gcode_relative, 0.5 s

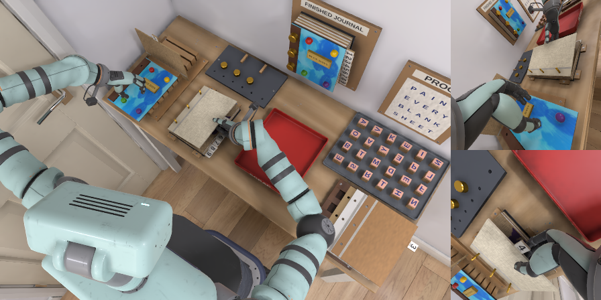R 477 156 64, 7 98 -19, -1 -19 -98, 12, tips 13 27 105, 20 51 106, 5 52 105. L 414 422 119, 0 0 -100, -83 55 0, 38, tips 12 -14 104, 20 -65 106, 5 -65 105. Base. Camera 163 -223 1029, 24 29 -92, 54 -83 -12

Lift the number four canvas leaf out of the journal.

T1 G91 G1 X-0.7 Y0.4 Z-3.8 A4.2 B-0.2 C0.5 S0.0
T1 M100 (thumb) 0.2 7.8 0.1
T1 M100 (index) 0.2 0.7 -0.7
T1 M100 (middle) 0.0 -8.6 0.2
T2 G91 G1 X0.0 Y0.0 Z0.0 A0.0 B0.0 C0.0 S38.0
